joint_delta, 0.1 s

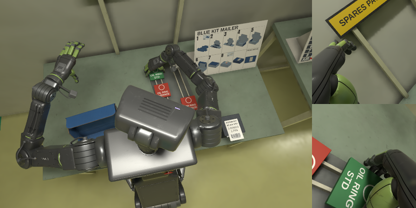R joints 49 23 -50 62 83 -73 -72, 529 -113 827, 1 0 -100, -2 100 0, 96, tips 15 -13 122, 21 104 125, 4 92 125, -12 92 121, -27 94 108. L joints 17 61 5 131 69 -53 12, 463 240 1167, 51 -31 -80, -70 40 -59, 96, tips 15 36 106, 21 -130 107, 4 -131 108, -12 -131 104, -30 -124 84. Torso joints 475. Base. Camera -68 -5 1945, 33 -6 -94, -19 -98 0

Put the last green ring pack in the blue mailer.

R500500500500500500500498t500500500i500500500m500495500r500495500l500494502 Lt500500499i500500500m500500500r500500500l500498499 B500500500
